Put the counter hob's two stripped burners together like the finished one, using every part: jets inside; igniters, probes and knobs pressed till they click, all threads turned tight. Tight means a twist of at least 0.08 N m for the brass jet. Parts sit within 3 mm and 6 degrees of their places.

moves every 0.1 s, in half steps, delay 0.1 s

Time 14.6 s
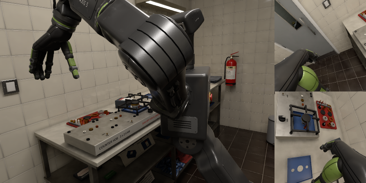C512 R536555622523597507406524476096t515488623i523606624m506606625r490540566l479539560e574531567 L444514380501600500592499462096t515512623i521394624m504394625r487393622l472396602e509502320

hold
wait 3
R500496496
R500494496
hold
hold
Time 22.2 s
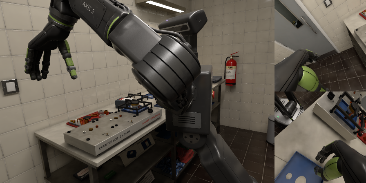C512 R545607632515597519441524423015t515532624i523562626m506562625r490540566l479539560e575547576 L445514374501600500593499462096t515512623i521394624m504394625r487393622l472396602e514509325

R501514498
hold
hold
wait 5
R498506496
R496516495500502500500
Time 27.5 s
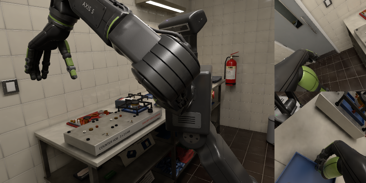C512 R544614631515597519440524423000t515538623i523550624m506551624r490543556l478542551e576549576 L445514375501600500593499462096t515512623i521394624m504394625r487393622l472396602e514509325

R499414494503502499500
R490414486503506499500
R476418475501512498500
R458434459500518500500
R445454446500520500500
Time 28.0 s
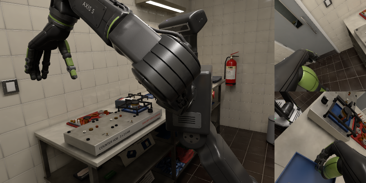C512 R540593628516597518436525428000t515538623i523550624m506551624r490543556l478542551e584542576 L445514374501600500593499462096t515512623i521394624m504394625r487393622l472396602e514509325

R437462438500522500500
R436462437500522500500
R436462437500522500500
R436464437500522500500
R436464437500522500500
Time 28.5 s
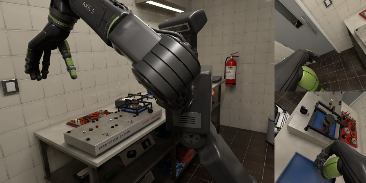C512 R524583612520597515423525442000t515538623i523550624m506551624r490543556l478542551e587541575 L445514374501600500593499462096t515512623i521394624m504394625r487393622l472396602e514509325

R437466438500522500500
R437472436500522500500
R434480436502524501500e479492503 Le500500500
R435488435500522500500
R433492434500522500500
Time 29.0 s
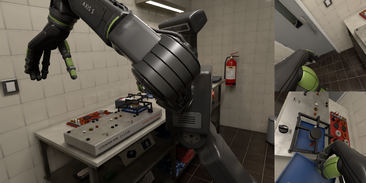C512 R507577595522597511412525459000t515538623i523550624m506551624r490543556l478542551e582540576 L445514374501600500593499462096t515512623i521394624m504394625r487393622l472396602e514509325

R433498434500522500500
R433498434500522500500
R435498435500522500500
R433496434500522500500
R435496435500522500500e446494496
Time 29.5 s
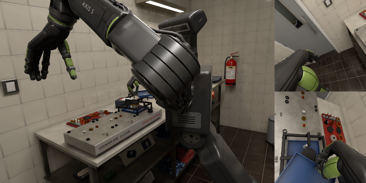C512 R489577577524597506406525477000t515538623i523550624m506551624r490543556l478542551e570540577 L444514374501600500593499462096t515512623i521394624m504394625r487393622l472396602e514509325

R435496435500522500500e441490496
R435496435500522500500
R435498435500522500500
R435498435500522500500
R435496435500522500500
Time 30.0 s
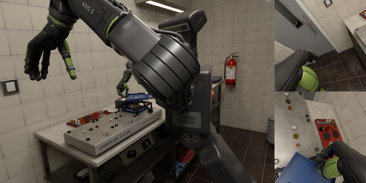C512 R471577560525597501403525496000t515538623i523550624m506551624r490543556l478542551e553539574 L444514374501600500593499462096t515512623i521394624m504394625r487393622l472396602e514509325

R435496435500522500500
R437496436500522500500e424486470
R437496436500522500500
R436496437500522500500
R436500437500522500500
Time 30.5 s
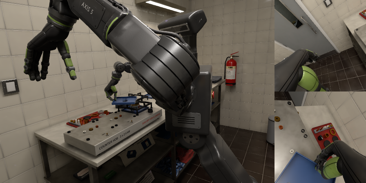C512 R452577542525597496405525516000t515538623i523550624m506551624r490543556l478542551e532536566 L444514374501600500593499462096t515512623i521394624m504394625r487393622l472396602e514509325

R437504436500522500500
R438514437500522500500
R441524441500520500500e434504443
R442532442500520500500t506541475e437504438
R441534443500522500500e439508432
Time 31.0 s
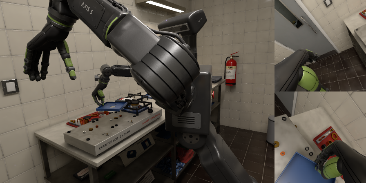C512 R435581525524597491410525535000t515538623i523550624m506551624r490543556l478542551e514536551 L444514374501600500593499462096t515512623i521394624m504394625r487393622l472396602e513509325

R444538443500522500500e443514426
R442530442501522503500
R448532448500520500500
R453522451499518502500
R463524462500514500500
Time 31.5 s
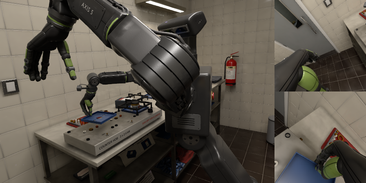C512 R420590511522597488417525551000t514538623i523550624m506551624r490543556l478542551e502540534 L444514374501600500593499462096t515512623i521394624m504394625r487393622l472396602e514509325

R471520472500512500500
R480516480500508500500
R490510486499506502500
R497502493
hold
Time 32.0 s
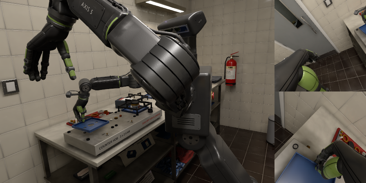C512 R412596503520597485423525559000t514538623i523550624m506551624r490543556l478542551e496543519 L444514374501600500593499462096t515512623i521394624m504394625r487393622l472396602e514509325

hold
hold
hold
hold
R505496503
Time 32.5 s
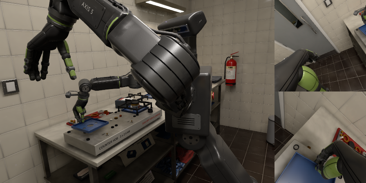C512 R412596503520597485423524559000t514538623i523550624m506551624r490543556l478542551e496543519 L444514374501600500593499462096t515512623i521394624m504394625r487393622l472396602e514509325

R507496504
hold
hold
hold
R505504503498504499500
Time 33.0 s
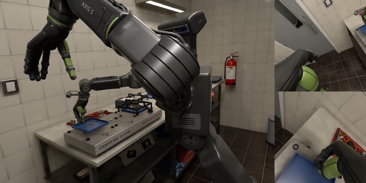C512 R412596503519597485423524559000t514538623i523550624m506551624r490543556l478542551e496543519 L444514374501600500593499462096t515512623i521394624m504394625r487393622l472396602e514509325

R507510504498508499500
R506512506500508500500
R506508506
hold
hold
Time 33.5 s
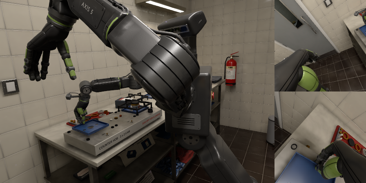C512 R413599504519597484426524562000t514538623i523550624m506551624r490543556l478542551e497544520 L444514374501600500593499462096t515512623i521394624m504394625r487393622l472396602e514509325

R504496500498500499500
hold
hold
hold
R503496499
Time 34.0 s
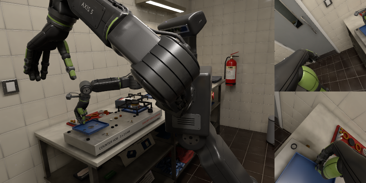C512 R413599504519597484426525562000t514538623i523550624m506551624r490543556l478542551e496544520 L444514374501600500593499462096t515512623i521394624m504394625r487393622l472396602e514509325

R503498499
R503502499
R503504502
R503502502
R503502502
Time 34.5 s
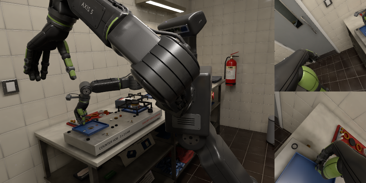C512 R413600504519597484426525562000t514538623i523550624m506551624r490543556l478542551e496545519 L444514374501600500593499462096t515512623i521394624m504394625r487393622l472396602e514509325

R503502502
R504504500
R504506500
R504506500
R503504502
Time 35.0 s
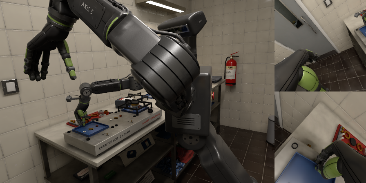C512 R413602504519597484426525562000t514538623i523550624m506551624r490543556l478542551e496546519 L444514374501600500593499462096t515512623i521394624m504394625r487393622l472396602e514509325

R503502502
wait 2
Rt502523490i498490495m499491495
R504498500500500500500t500499500i500499500m500499500
Rt500498500i500502500m500502500
Rt500497500i500504500m500504500
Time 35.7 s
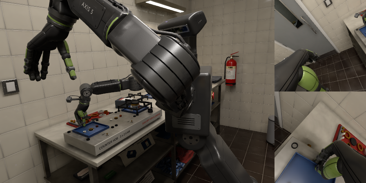C512 R413602504519597484426525562001t514535624i523550624m506552624r490543556l478542551e496546519 L444514374501600500593499462096t515512623i521394624m504394625r487393622l472396602e514509325

Rt500496500i500508500m500508500r500499502l500499501
Ri501510501m500508501r500496504l501498505
Rt501499500i500511501r500499505l500499504
Ri500510501r500499503l501498504
Ri500509502m500502501r500501504l500499504
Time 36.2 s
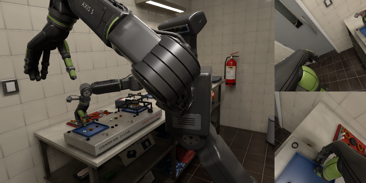C512 R413602504519597484426525562012t515532624i523560624m506560624r490541560l478540555e496546519 L444514374501600500593499462096t515512623i521394624m504394625r487393622l472396602e514509325

Rl501499504
Rr500501503l500500503
Ri502506502m501502501r500500502
R503490502t500500501i502506503l500500501
R505470503
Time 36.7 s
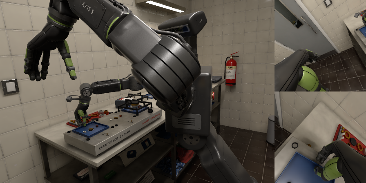C512 R413601504519597484426525562015t515533624i524564626m507562626r490541565l478539559e496546519 L444514374501600500593499462096t515512623i521394624m504394625r487393622l472396602e514509325

R515454514500504500500i501502501m500499500r500499501
R534446532500508500500i500495499
R559452549500510500500i499494499
R575464565500512500500i499496499e549480598
R583472575500512500500e559482597
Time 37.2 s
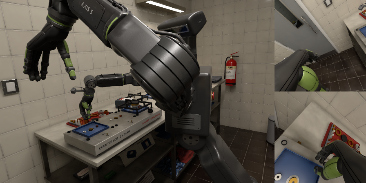C512 R423590513518597483430524568014t515533625i524562626m507561626r490540566l479539560e503540536 L444514374501600500593499462096t515512623i521394624m504394625r487393622l472396602e514509325

R584476577498512499500e563486590
R585478576498512499500
R583470575500512500500
R586480574499514497500
R583476575499514497500
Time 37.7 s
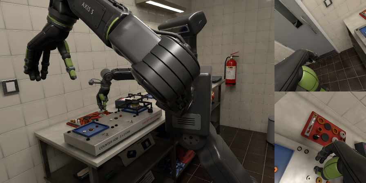C512 R445584533515597481439524575013t515533625i524561626m507561626r490540566l479539560e522538558 L444514374501600500593499462096t515512623i521394624m504394625r487393622l472396602e514509325

R585476576498512499500e577490554
R585476576500512500500e585486550
R583478575500512500500
R583484575499512497500
R583484575500512500500
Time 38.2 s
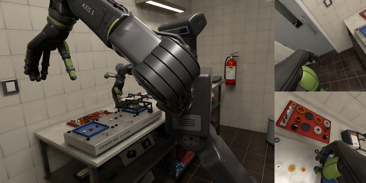C512 R467579553513597479448524582013t515533625i524561626m507561626r490540566l479539560e545536571 L444514374501600500593499462096t515512623i521394624m504394625r487393622l472396602e514509326

R585492576501512498500
R585496576501514498500
R585498576500514500500e588498514
R585498576500512500500
R585496576500512500500
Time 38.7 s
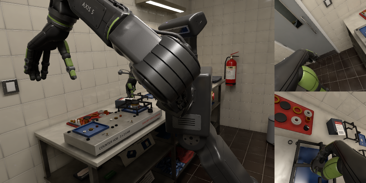C512 R489578573510597478458524587013t515533625i524561626m507561626r490540566l479539560e569537576 L444514374501600500593499462096t515512623i521394624m504394625r487393622l472396602e514509325

R585498576500512500500
R585496576500512500500
R583496575501512498500
R583498575501514498500
R583498575500514500500
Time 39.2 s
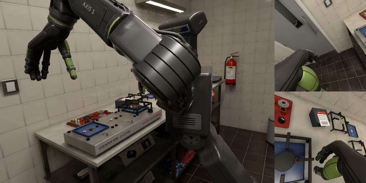C512 R511578594508597477469524592013t515533625i524561626m507561626r490540566l479539560e590540575 L445514374501600500593499462096t515512623i521394624m504394625r487393622l472396602e514509325

R583498575500512500500
R583496575500512500500
R585496576501514498500
R583498575501514498500
R581498573500512500500
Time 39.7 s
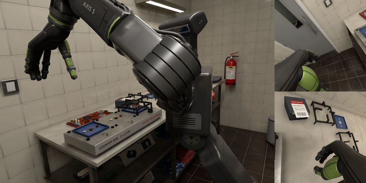C512 R533577614505597476480525595013t515533625i524561626m507561626r490540566l479539560e604541570 L445514374501600500593499462096t515512623i521394624m504394625r487393622l472396602e514509325

R581496573502512501500
R583496575503512499500
R581498573501512498500
R581498573501514498500
R576496570501512498500
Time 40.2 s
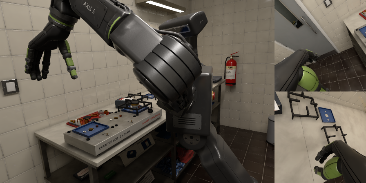C512 R555577634502597475491525596013t515533625i524561626m507561626r490540566l479539560e608541568 L445514374501600500593499462096t515512623i521394624m504394625r487393622l472396602e514509325

R565496561502510501500
R547498545502508501500
R534498532501506498500
R520496517
R508496505
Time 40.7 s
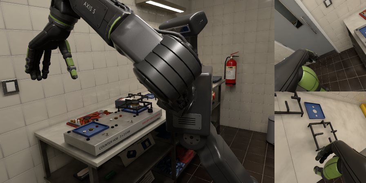C512 R568577645501597475497525597013t515533625i524561626m507561626r490540566l479539560e606540569 L445514374501600500593499462096t515512623i521394624m504394625r487393622l472396602e514509325

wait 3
R498498499
hold
B498498502
B494493506
B490488511
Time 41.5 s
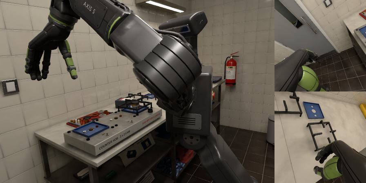C512 R568577645501597476497524597013t515533625i524561626m507561626r490540566l479539560e606540570 L445514374501600500593499462096t515512623i521394624m504394625r487393622l472396602e514509325

B485484515
B481480519
B477475523
B474470528
B471466531
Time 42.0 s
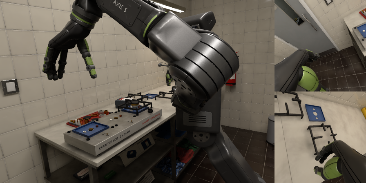C512 R566577652503597476490524597013t515533625i524561626m507561626r490540566l479539560e610540581 L463514372501600500595499469096t515512623i521394624m504394625r487393622l472396602e539509330

B468462535
B465459537
B462456541
B459453544
B457450546
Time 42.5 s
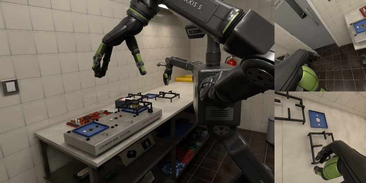C512 R562577664506597476477524594013t515533625i524561626m507561626r490540566l479539560e616540601 L499514373501600500598499483096t515512623i521394624m504394625r487393622l472396602e582509342

B456448547
B454445550
B453444551
B452443552
B453443552
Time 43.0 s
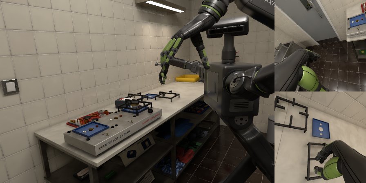C512 R555577680510597478460524588013t515533625i524561626m507561626r490540566l479539560e619540627 L545514382501600500600499501096t515512623i521394624m504394625r487393622l472396602e633509367

B453443552
B452443552
B452444551
B454445550
B456447548
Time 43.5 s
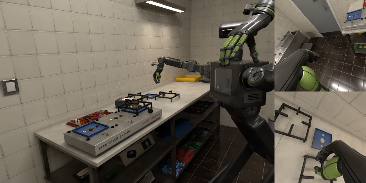C512 R545577693514597480445524580013t515533625i524561626m507561626r490540566l479539560e617540649 L587514398501600500598499518096t515512623i521394624m504394625r487393622l472396602e671509394

B457450546
B459452544
B461454543
B464457540
B466461536
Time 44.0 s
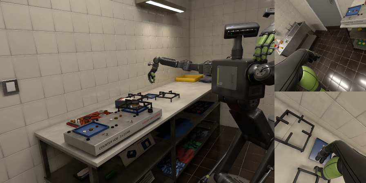C512 R531577705517597483431524569013t515533625i524561626m507561626r490540566l479539560e610540677 L628514423501600500593499536096t515512623i521394624m504394625r487393622l472396602e714509438

B469465532
B472469529
B476473526
B480477521
B484482516
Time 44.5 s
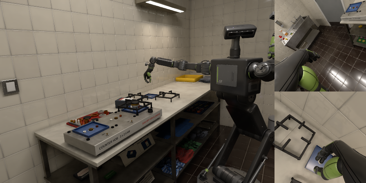C512 R523577711519597485425525561013t515533625i524561626m507561626r490540566l479539560e605540689 L648514440501600500589499546096t515512623i521394624m504394625r487393622l472396602e730509460

B488487512
B492492509
B496496504
hold
hold
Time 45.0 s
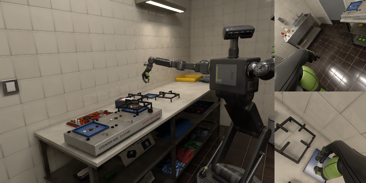C512 R520577713520597485422524558013t515533625i524561626m507561626r490540566l479539560e603540695 L656514448501600500587499549096t515512623i521394624m504394625r487393622l472396602e737509471

hold
hold
hold
hold
hold
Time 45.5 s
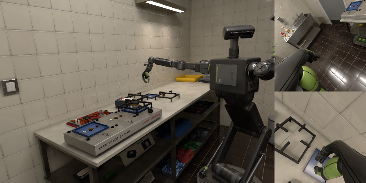C512 R520577712520597486422524558013t515533625i524561626m507561626r490540566l479539560e603540695 L656514447501600501587499549096t515512623i521394624m504394625r487393622l472396602e737509471

hold
hold
B497494500
B491482499
B484468498
B479458497
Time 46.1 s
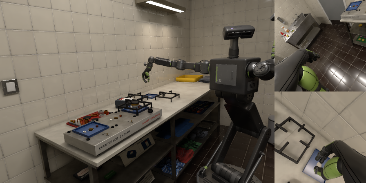C512 R520576716520597486422524558013t515533625i524561626m507561626r490540566l479539560e603540703 L655515450501600502587499549096t515512623i521394624m504394625r487393622l472396602e736509479

B478455496
B479458497
B484467498
B491481499
hold
